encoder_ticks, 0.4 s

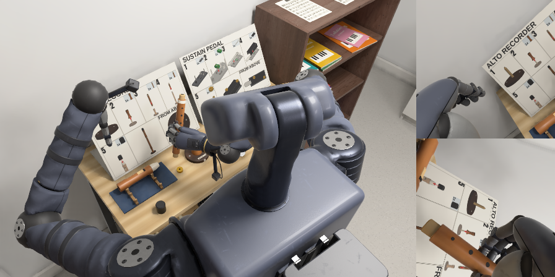R joints 79 40 -125 112 -39 -61 58, 575 -107 935, 92 -19 -34, 28 93 23, 21, tips 16 28 124, 22 64 126, 4 64 126, -12 64 121, -28 60 109. L joints 64 28 -37 115 42 -115 49, 536 145 1135, 0 0 -100, -100 0 0, 96, tips 15 12 123, 21 -106 124, 4 -106 125, -13 -107 122, -28 -104 102. Torso joints 735. Camera -166 257 1813, 56 -37 -74, -55 -83 0
2942,2498,630,3326,1603,1358,2707,21,16,28,124,22,64,126,4,64,126,-12,64,121,-28,60,109,2771,2363,1623,3354,2523,738,2606,96,15,12,123,21,-106,124,4,-106,125,-13,-107,122,-28,-104,102,735

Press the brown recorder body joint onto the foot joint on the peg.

2931,2658,656,3280,1236,1552,2742,6,17,58,113,20,47,120,5,54,121,-13,62,120,-28,60,109,2771,2363,1623,3353,2523,738,2605,96,15,12,123,21,-106,124,4,-106,125,-13,-107,122,-28,-104,102,735
